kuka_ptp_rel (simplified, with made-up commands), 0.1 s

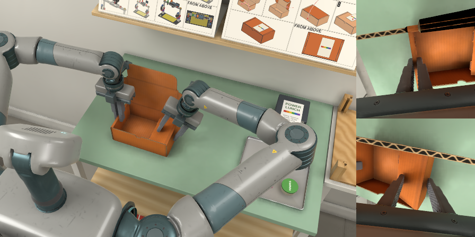R joints 99 40 -102 114 -80 61 -109, 550 -86 61, 0 37 -93, 0 -93 -37, 56. L joints 101 30 -101 110 97 -82 77, 553 108 66, 0 0 -100, -2 -100 0, 9. Torso joints 609. Base. Camera -221 -387 1157, 60 20 -78, 34 -94 1

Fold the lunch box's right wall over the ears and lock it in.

R: PTP_REL {A1 0.74, A2 -2.04, A3 -1.09, A4 -0.64, A5 -0.68, A6 2.25, A7 1.45}
R: GRIP(48.3)
L: GRIP(0.0)
